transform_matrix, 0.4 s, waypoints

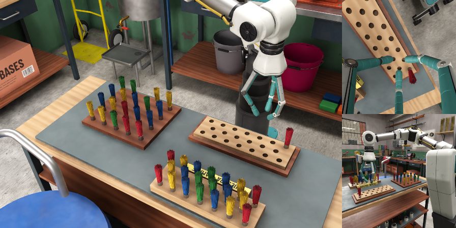R 483 158 992, 0 2 -100, -43 90 2, 29, tips 0 -21 199, 18 10 199, -18 10 199. Base. Camera 1303 336 1659, -66 -40 -63, -47 88 -6
matrix: -0.901 -0.434 -0.003 0.483 -0.434 0.901 0.023 0.158 -0.007 0.022 -1.000 0.992; gripper: 0.029; thumb: 0.000 -0.021 0.199; index: 0.018 0.010 0.199; middle: -0.018 0.010 0.199
base: 0.000 0.000 0.000

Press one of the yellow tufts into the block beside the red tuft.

matrix: -0.901 -0.434 -0.005 0.471 -0.434 0.901 0.009 -0.007 0.001 0.010 -1.000 0.992; thumb: 0.000 -0.022 0.199
